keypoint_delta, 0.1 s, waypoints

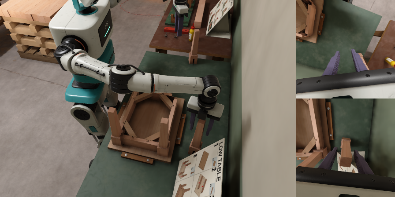R 200 794 552, 0 100 0, 90 0 -43, 59. L 153 672 1143, 0 100 0, -19 0 98, 41. Base. Camera 1765, -2 73 68, 100 3 0

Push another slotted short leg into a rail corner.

R501513501515501490483501506 L500500499500499502500500502 B500500500
